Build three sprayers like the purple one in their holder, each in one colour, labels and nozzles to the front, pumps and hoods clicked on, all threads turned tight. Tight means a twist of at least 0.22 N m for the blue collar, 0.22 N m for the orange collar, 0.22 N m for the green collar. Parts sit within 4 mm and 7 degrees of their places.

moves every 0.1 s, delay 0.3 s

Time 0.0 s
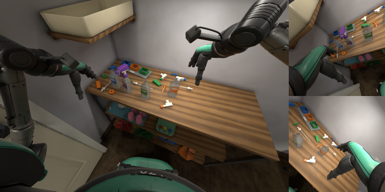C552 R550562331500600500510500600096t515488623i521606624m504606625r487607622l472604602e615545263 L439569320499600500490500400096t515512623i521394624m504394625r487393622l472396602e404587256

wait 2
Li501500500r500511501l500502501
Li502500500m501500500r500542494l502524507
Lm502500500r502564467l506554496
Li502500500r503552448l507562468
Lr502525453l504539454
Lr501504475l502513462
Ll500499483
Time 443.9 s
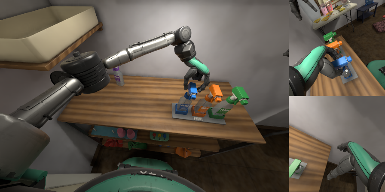C552 R635547328500600500527500596096t515488623i521606624m504606625r487607622l472604602e628529225 L554578326497597475401501517042t515482624i524425626m506425625r490460565l479461559e460541305

L500489501
L500480503
L500476504
L500478503
L500486501
hold
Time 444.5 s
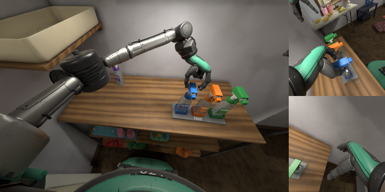C552 R635547328500600500527500596096t515488623i521606624m504606625r487607622l472604602e628529225 L554573327497597475401501517042t515482624i524425626m506425625r490460566l479461559e461538305

hold
L500500500
hold
Le502508499
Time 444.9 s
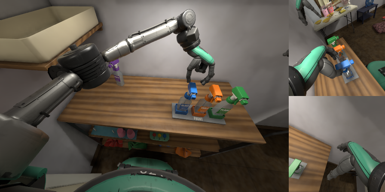C552 R635547328500600500527500596096t515488623i521606624m504606625r487607622l472604602e628529225 L554568327497597475401501517042t515482624i524425626m506425625r490460566l479461559e461536305

Le506518497
L500500499e509524495
Le512524493
Le514523491
L501500499e516521490
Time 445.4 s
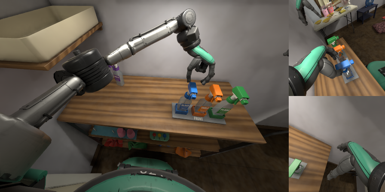C552 R635546328500600500527500596096t515488623i521606624m504606625r487607622l472604602e628529225 L554568327497597475401501517042t515482624i524425626m506425625r490460566l479461559e463541304

Le517519489
Le518518488
L500499500e519515487
Le514510490
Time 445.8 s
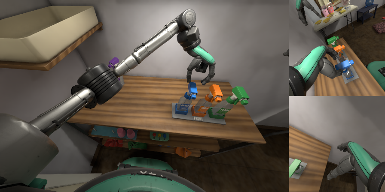C552 R635547328500600500527500596096t515488623i521606624m504606625r487607622l472604602e628529225 L554568327497597475401501516042t515482624i524425626m506425625r490460566l479461559e467548301

hold
hold
hold
L496495503498492499500e489504503
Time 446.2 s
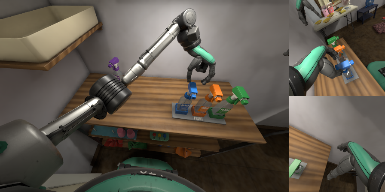C552 R635546328500600500527500596096t515488623i521606624m504606625r487607622l472604602e628529225 L554568327497597475401501516042t515482624i524425626m506425625r490460566l479461559e475555296

L493490506496483498500e477506507
L489486507494480497500e469505509
L487484507493479496500e466502510
L480477510492473494500e455503510
